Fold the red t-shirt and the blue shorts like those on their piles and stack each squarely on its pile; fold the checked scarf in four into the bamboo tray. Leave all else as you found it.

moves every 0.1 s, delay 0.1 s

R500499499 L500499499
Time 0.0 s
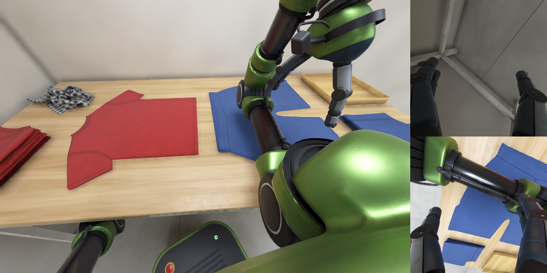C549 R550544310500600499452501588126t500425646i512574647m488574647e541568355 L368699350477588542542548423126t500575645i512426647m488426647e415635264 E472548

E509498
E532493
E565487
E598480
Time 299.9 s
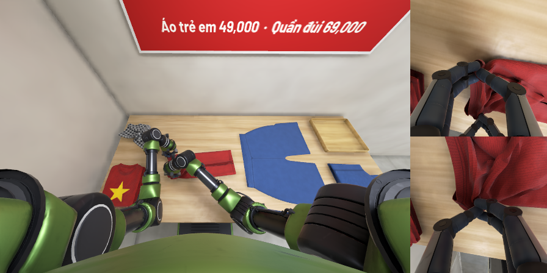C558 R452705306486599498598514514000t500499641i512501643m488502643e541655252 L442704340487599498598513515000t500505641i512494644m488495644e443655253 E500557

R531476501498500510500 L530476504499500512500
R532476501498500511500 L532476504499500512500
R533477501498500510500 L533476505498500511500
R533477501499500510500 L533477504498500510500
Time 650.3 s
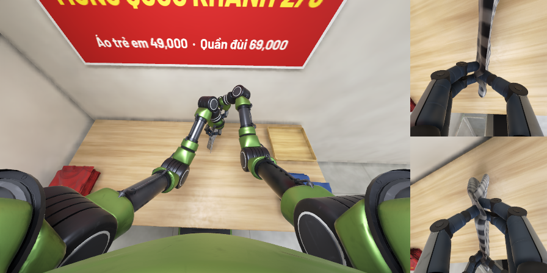C558 R522674395487599506593514465000t500495641i512507644m488507644e550633301 L509674362481598507591520463000t500506641i512493644m488494643e467639287 E500557

R532498513504517507500 L511498523506518510500
R532498512505517506500 L512498524506519509500
R531498511505518506500 L511498524507520509500
R531497510506518506500t500520488 L511497525508520509500
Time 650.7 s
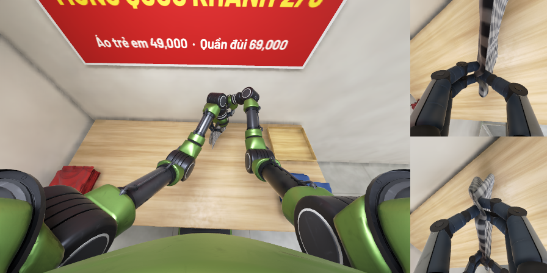C558 R532674400481597513583522449000t500495641i512507644m488507644e555635299 L512674370473595517579532447000t500506641i512493644m488494643e473633293 E500557

R530497509506519506500 L511497525508520509500
R530496508507519506500 L510497526509520509500t500480488
R528497507507519505500 L510497526509521508500
R527495506507519505500 L510496526509521507500
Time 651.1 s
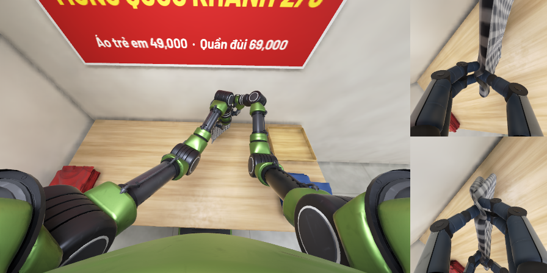C558 R542673404478595523569532435000t500495641i512507644m488507644e559638295 L515673379469590532562544435000t500506641i512493644m488494643e478626297 E500557

R525496505507518504500 L510495525509520506500
R523495505507518503500 L510495525510520506500
R522495504507518503500 L510495524510519505500
R520494503507518502500 L509495523510519505500
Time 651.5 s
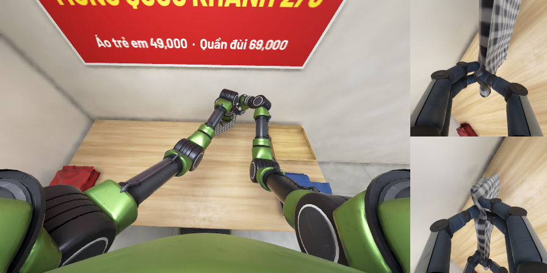C558 R550672407480592534553539425000t500495641i512507644m488507644e560641290 L519672388472583547542555428000t500506641i512493644m488494643e482622300 E500557

R519494502507517502500i500482491 L509494522509518504500
R517494501507516502500 L509494521509517503500
R516494501507515501500 L508494521509516502500
R514494501507514501500 L507495519509516502500
